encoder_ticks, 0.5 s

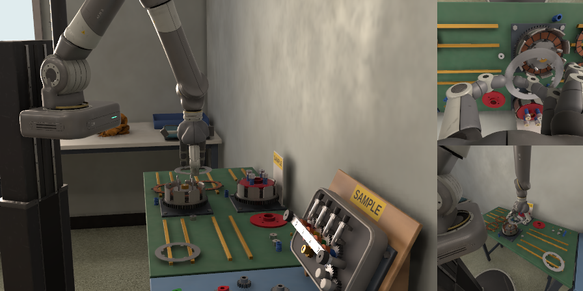R joints 7 32 27 132 -41 26 -72, 428 124 148, -1 3 -100, -41 91 3, 12, tips 0 -20 157, 30 112 167, 0 16 160, -30 112 166. Torso joints 931. Base. Camera 1012 -1365 594, -31 93 -22, 95 32 -1
2133,2417,2355,3549,1581,2339,1223,12,0,-20,157,30,112,167,0,16,160,-30,112,166,931,0,0,2048

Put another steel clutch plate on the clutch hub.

1995,2456,2267,3584,1541,2230,1362,0,0,-18,157,30,112,167,0,10,156,-30,112,167,931,0,0,2048
